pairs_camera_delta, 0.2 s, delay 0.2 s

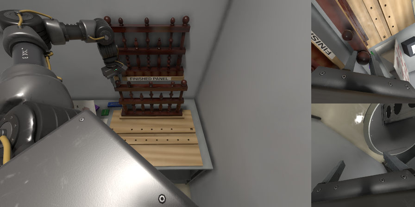R 206 862 564, -1 63 78, -77 -50 40, 110. L -223 -119 745, 0 64 77, -70 54 -46, 35. Base. Head 39 50. Camera 1608, 0 -64 -77

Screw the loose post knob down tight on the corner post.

R: position x=+0 y=+0 z=+0 | L: position x=+0 y=+0 z=+0 rotation rx=+0.0 ry=-14.8 rz=-17.6 grip=+15 | base forward=+0 left=+0 turn_left=+0.0 | head pan=-0.1 tilt=+0.0
